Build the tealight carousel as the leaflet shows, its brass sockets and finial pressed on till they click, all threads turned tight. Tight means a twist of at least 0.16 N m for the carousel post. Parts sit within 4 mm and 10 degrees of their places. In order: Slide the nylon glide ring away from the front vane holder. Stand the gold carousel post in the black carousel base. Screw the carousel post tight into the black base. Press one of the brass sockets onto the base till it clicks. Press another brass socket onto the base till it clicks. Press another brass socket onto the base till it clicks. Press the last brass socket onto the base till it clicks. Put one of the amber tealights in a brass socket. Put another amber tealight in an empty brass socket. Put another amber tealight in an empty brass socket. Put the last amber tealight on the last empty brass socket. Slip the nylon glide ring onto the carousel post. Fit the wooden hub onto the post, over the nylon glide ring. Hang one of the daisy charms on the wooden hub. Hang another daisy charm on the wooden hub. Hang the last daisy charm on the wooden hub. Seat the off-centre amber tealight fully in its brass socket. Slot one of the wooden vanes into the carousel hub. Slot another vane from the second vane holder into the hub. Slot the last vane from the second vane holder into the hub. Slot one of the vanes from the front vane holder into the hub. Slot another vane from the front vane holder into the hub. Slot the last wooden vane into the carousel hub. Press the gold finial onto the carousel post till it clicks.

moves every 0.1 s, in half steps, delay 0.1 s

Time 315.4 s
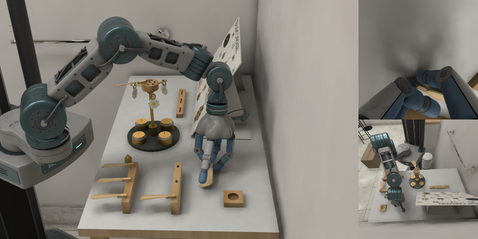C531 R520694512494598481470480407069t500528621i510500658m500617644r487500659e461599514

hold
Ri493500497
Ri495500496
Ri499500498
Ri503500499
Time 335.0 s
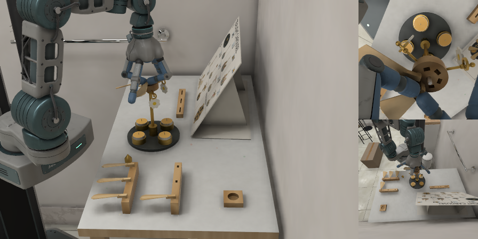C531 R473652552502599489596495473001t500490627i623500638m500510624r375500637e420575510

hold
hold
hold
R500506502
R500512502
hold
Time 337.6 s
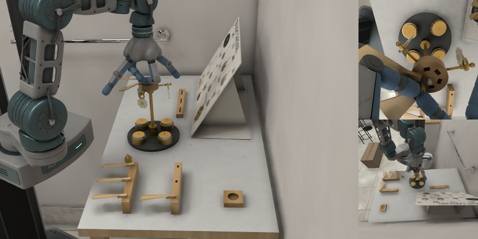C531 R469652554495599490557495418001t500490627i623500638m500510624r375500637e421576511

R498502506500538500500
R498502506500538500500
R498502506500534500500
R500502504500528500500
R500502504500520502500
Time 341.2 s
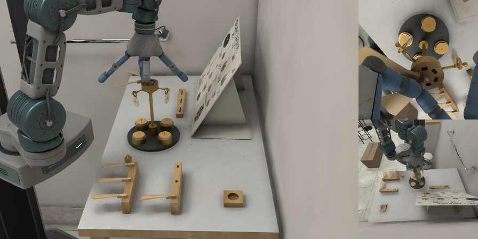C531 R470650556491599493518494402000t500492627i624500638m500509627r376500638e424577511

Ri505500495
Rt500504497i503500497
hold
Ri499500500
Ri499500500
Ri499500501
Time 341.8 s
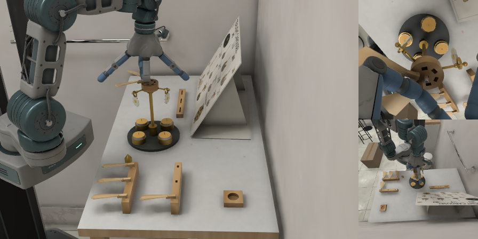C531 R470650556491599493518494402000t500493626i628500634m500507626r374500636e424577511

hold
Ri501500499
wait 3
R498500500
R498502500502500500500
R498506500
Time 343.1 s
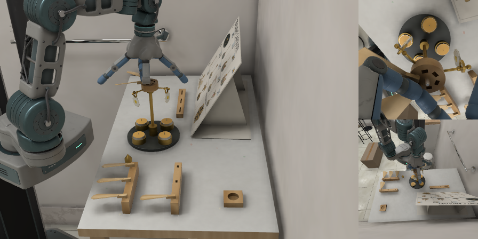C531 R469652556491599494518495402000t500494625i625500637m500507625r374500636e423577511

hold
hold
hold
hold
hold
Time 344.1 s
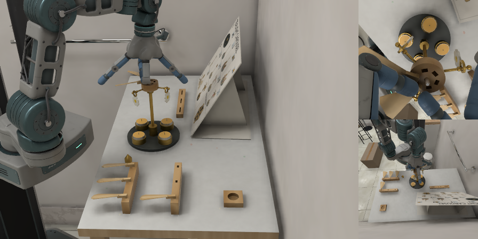C531 R469652556491599494518495402011t500485626i624500638m500515627r376500638e423577511

Rm500501500
R500498500t500499501
R500484498504500494500t500501501m500499500
R500470494508500488500
R503470472506502490500t500502500
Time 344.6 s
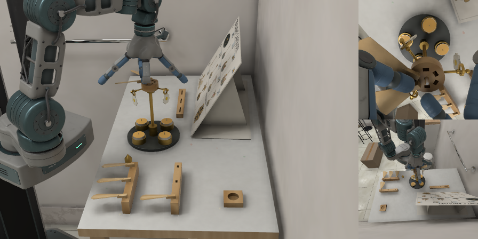C531 R470650556493600495518496402019t500480628i624500638m500518628r376500638e422577510

R509482444504504494500
R518500418502506500500
R522512400498508506500
R526524392496510512500
R528534395496512514500
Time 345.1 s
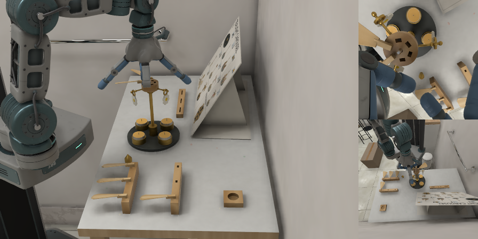C531 R473647540496600498514499401016t500482628i624500638m500517628r376500638e416575502

R526544398498512512500
R524550402500512506500
R524558406500512504500
R524562408500512502500
R526564410502510502500
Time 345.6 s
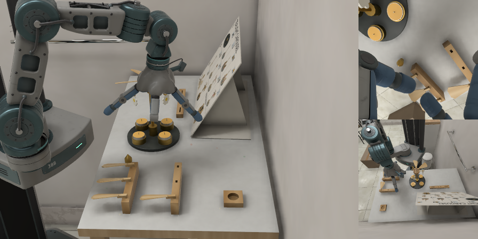C531 R479659514486599498503499400016t500482628i624500638m500517628r376500638e421578496

R526564410502510502500
R526562408500508500500
R526560406500506500500
R526554406
R526550406e535534465
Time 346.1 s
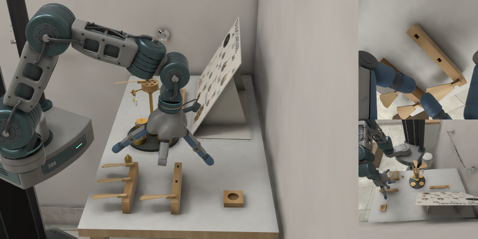C531 R486676490484599501495501400016t500482628i624500638m500517628r376500638e430583489

R522542420498500498500e527534469
R517530438
R511516466
R504506488
hold
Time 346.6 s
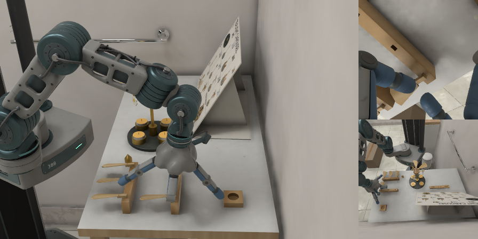C531 R491686472484599501495501400016t500482628i624500638m500517628r376500638e437590482

hold
hold
R500514502
R502526502
R502528502
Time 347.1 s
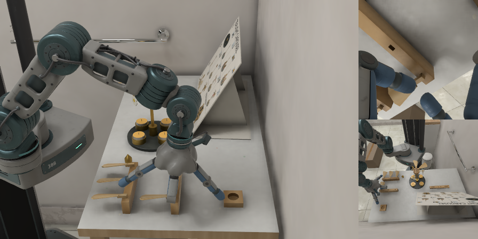C531 R491687471485599501495500400016t500482628i624500638m500517628r376500638e437591482

R500522500
R500516500
R500514500
R500510500
hold
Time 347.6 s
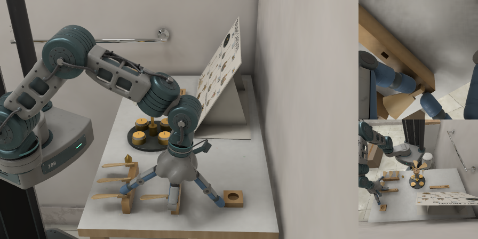C531 R491692472484599501495500400016t500482627i624500638m500517627r376500638e439593482

hold
Rt500505501m500496501
hold
Rm500496501
Rt500505501m500496501
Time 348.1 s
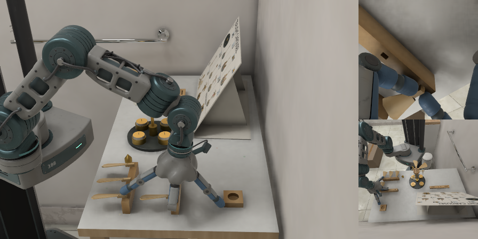C531 R491693472485599501495500400007t500487627i624500638m500514627r376500638e439593482

Rm500496501
Rt500501499m500498498r501500501
Rt500504494i497500503m500491491r505500505
Rt500508490i494500505m500485484r507500506
Rt500509490i493500506m500485484
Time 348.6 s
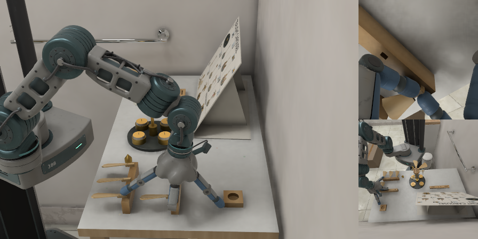C531 R491693472485599501495500400002t500490626i623500639m500511626r377500639e439593482

Rt500509492i493500506m500485486r507500506
Ri493500505m500486487
Ri493500505
Ri493500505r507500505
Rt500509493i507500494m500486486r498500498
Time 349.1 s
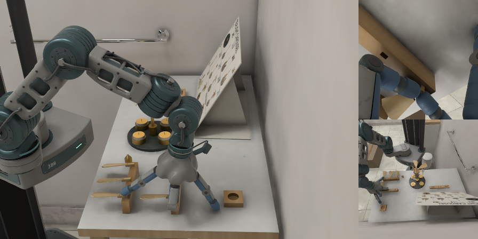C531 R491693472484599501495500400001t500490625i612500648m500510625r379500641e440593482

Ri510500492r496500497
Ri509500492r497500498
Ri510500491r500500501
Rr501500501
hold
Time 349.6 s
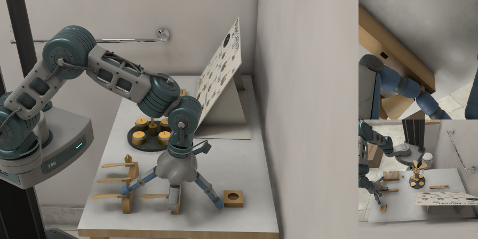C531 R491693472484599501495500400000t500490626i622500639m500510625r377500639e439593482

hold
hold
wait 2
R500478500500498500500
R500452504500494500500
R496430518500482498500
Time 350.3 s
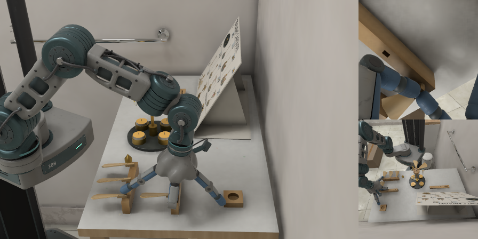C531 R491690472484599501496500400000t500490626i626500636m500510626r377500639e439592482

R493422536502472498500
R489424552502466498500
R487432566502464498500
R485440574500464498500
R485446576500464498500
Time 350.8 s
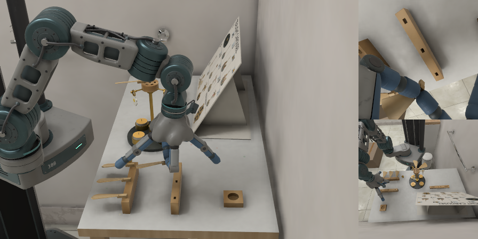C531 R489671484488599498523501403000t500490626i626500636m500509626r377500639e429584488

R485450576502464500500
R483454576502464500500
R480458578502464500500
R478458580500464500500
R478460580500464500500
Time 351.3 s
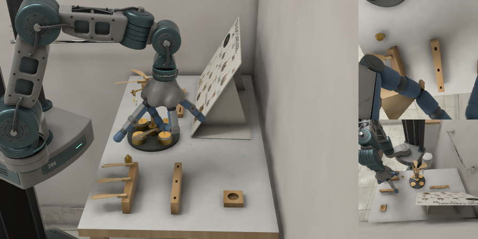C531 R484658504490599495554501416000t500490626i626500636m500509626r377500639e421578495

R480462580500462500500
R478466580500464500500
R478468584500464500500
R478472586502464500500
R478476588502464498500
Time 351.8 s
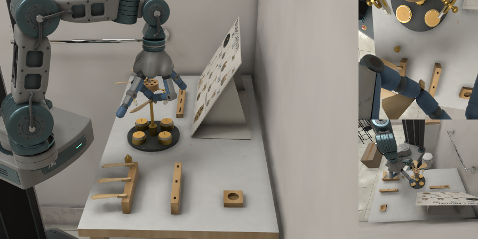C531 R478649525494599492579500438000t500490626i626500636m500509626r377500639e418576501

R478480590504464498500
R480486592504464498500
R484492582502468500500
R487498568500476500500
R491510542496486502500
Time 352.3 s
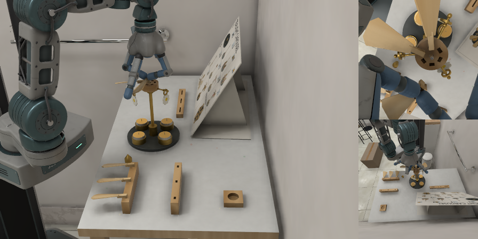C531 R473645548498600492594500465000t500490626i626500636m500509626r377500639e419575507

R496520518494494504500
R500516504
R502506500498500500500
R500500498
hold
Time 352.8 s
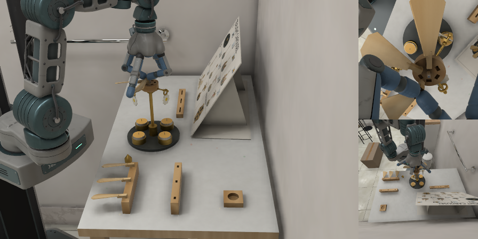C531 R473648552497599489595500470000t500490627i626500636m500509626r377500639e422576512

hold
R498498500500508500500
R496498502498516502500
R496500502498522502500
R496500502498524502500
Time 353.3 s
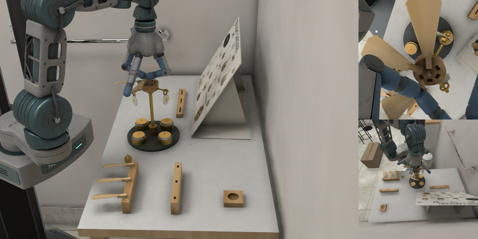C531 R472648552495599488593500463000t500490627i626500636m500509626r377500639e422576512

R496500502498520502500
R498498502498514500500
R498500502498508500500
R498500500
hold
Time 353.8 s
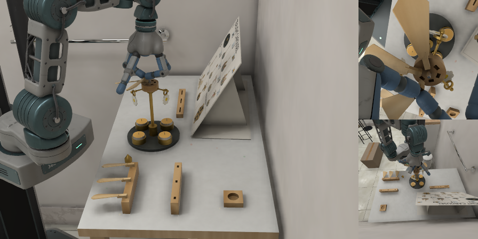C531 R471648553493599487587500450000t500490627i626500636m500509626r377500639e423576513

hold
R500502500
R502506500e500506502
R502508498e500510504
R500506498e498506500
R500506500
R500506502
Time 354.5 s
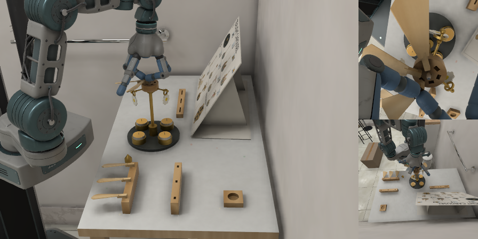C531 R471649552493599487587500450000t500490627i626500636m500509626r377500639e423577513

R500506500
R500508498
R500512498
R500512500
R500510500
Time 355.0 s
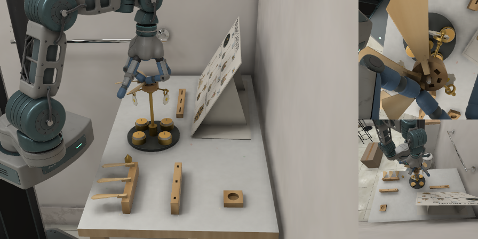C531 R471651552493599487587500450000t500490627i626500636m500509626r377500639e423578513

hold
R500502500
hold
hold
R498500500500508500500
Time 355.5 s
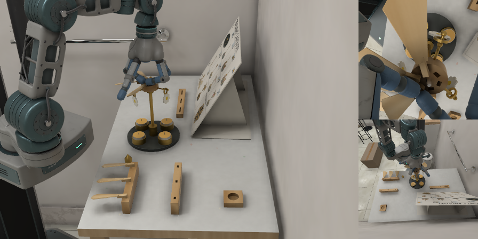C531 R471652552493599487587500450000t500490626i626500636m500509626r377500639e423578513

R498498502500518500500
R496498504500528500500
R496498504500532500500
R496498502500534500500
R496500504500536500500
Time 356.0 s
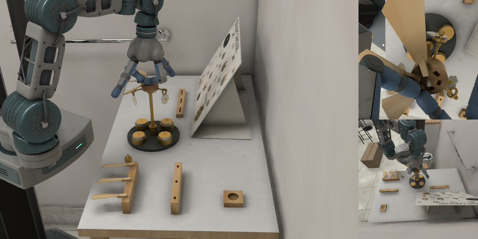C531 R471652553491599489577500436000t500490627i626500636m500509626r377500639e423579513

R496500504502536500500
R496500504502534502500
R496498504502534502500
R498500504500536500500
R498502504500536500500
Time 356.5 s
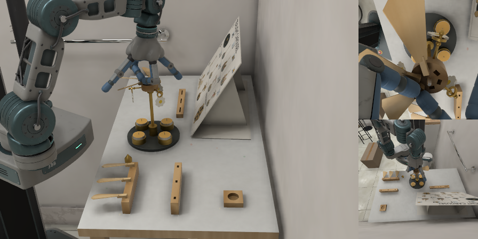C531 R469652554488599492553500415000t500490627i626500636m500509626r377500639e425580511

R496502504502534500500
R498502504502534502500
R498500506500530500500
R500500504500524500500
R498500504500518500500
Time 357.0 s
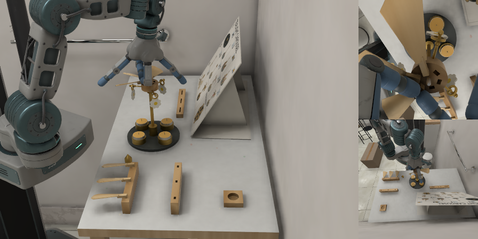C531 R469652556486599497524500403000t500490627i626500636m500509626r377500639e426578510

hold
hold
hold
hold
hold
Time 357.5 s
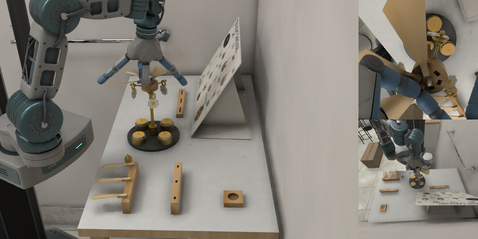C531 R468652556486599498516500401000t500490627i626500636m500509626r377500639e426578510

hold
Rt500507494m500489489
Rt500502498m500496497
Rt500499500m500501500
Rt500496500m500503500
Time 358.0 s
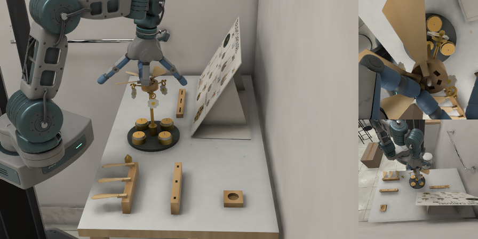C531 R468652556486599498516500401000t500490627i626500636m500509626r377500639e426578510

Rt500494500m500506500
Rt500493501i499500501m500507501r499500499
hold
Ri498500502
R500498500t500498501m500502501
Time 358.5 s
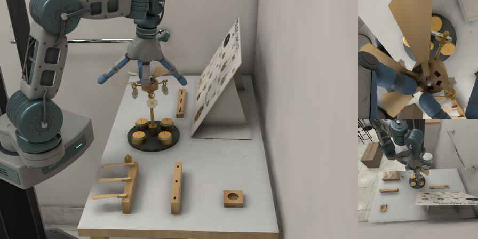C531 R468652556486599498516500401013t500484627i626500636m500516627r377500639e426578510

R500482500502500490500
R498468498502500482500
R492466486502500480500
R491476470502500486500t500501500
R489494440500502496500
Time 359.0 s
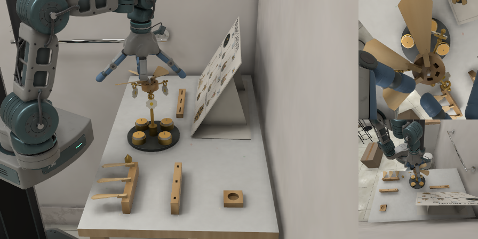C531 R468647555495600500516500401016t500482628i624500638m500517627r376500638e419577507

R488510412498502504500
R490528400498508506500
R494544400498514502500
R496558406498516490500
R498568410498516480500
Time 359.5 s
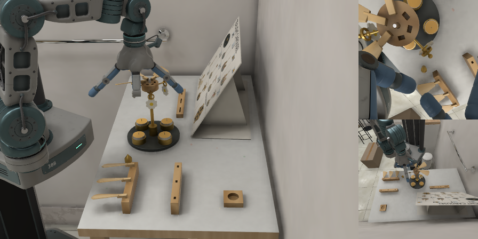C531 R466652534495600499511500401015t500483628i624500638m500517627r376500638e408575497

R498578418501516474500
R497586426501516474500e452502489
R493592434500512480500
R487592444500508486500
R485578456502504492500
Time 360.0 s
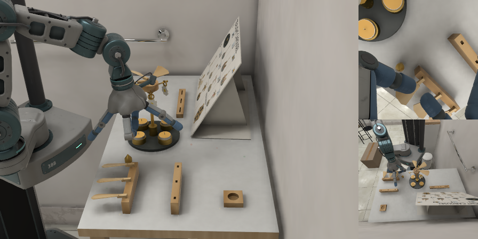C531 R465673513514599499497499400015t500483628i624500638m500517627r376500638e396575492

R483558470
R486532484
hold
hold
hold
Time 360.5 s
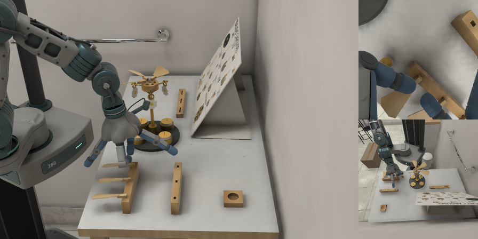C531 R462686506517599500495500400015t500483628i624500638m500517627r376500638e397576492

R500516502
R502530502498500498500
R502530500
R500522500
R498518500
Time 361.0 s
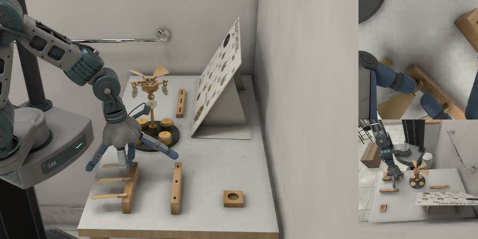C531 R463690506518598499495500400015t500483628i624500638m500517627r376500638e400576493

R500514500
R500508500
hold
R500504500
Rt500499501
hold
Rt500504501m500496501
hold
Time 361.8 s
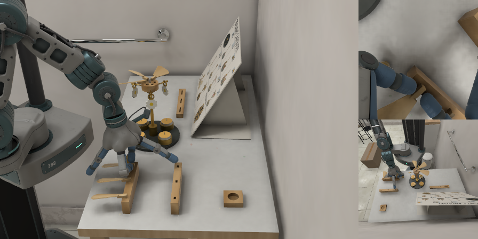C531 R463693506518598499495500400015t500483627i624500638m500517627r376500638e402577494

Rt500504501m500496501
Rt500504501m500496501
Rt500504501m500496501
Rt500501499i499500501m500498498
Rt500504495i497500503m500492492r503500503
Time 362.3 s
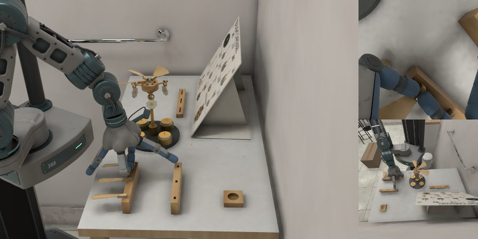C531 R462693506518598499495500400004t500489627i624500638m500512627r376500638e402577494

Rt500508491i494500505m500486485r506500505
Rt500509490i493500506m500485484r507500506
Rt500509492i493500505m500486486r507500506
Ri493500505m500486487r507500505
Ri493500505r507500505
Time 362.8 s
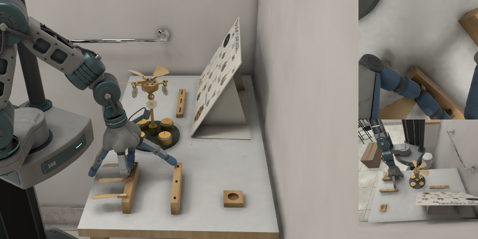C531 R463693506518598499495500400001t500490625i617500643m500510625r382500644e402577494

Ri493500505r507500505
Rt500509494i508500493r493500494
Rt500509493i514500489r491500492
R500502500r492500493
Ri509500493r491500492
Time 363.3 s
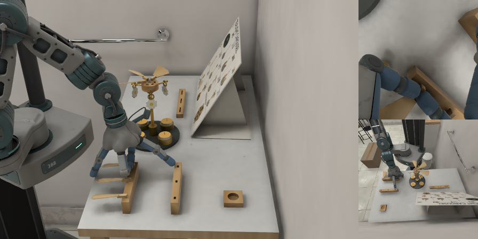C531 R462693506518598499495500400001t500490625i618500643m500510625r383500644e402577494

hold
hold
Ri501500498
hold
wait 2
R500478500500498500500
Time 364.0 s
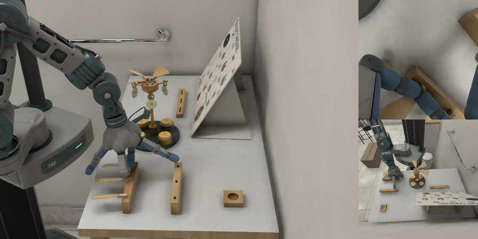C531 R462693506518598499495500400001t500490625i627500635m500510625r375500636e402577494

R500454504500494502500
R504440516498482502500
R507440530496470504500
R511442538496462506500
R511442540496462506500
